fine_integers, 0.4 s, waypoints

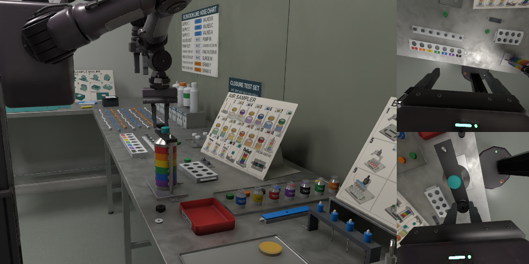R 400 -57 210, 1 0 -100, -96 29 -1, 27. L 435 271 366, 0 0 -100, 0 -100 0, 110. Base. Camera 22 -1150 454, 42 88 -23, 90 -43 1
40014,-5681,21044,-18723,25151,-37,2674,43470,27134,36579,31402,-10,-31,11000,0,0,0

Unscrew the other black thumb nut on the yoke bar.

39943,-5673,21094,-27714,14752,-105,1860,43464,27151,36569,31405,-9,-16,11000,-19,6,-2
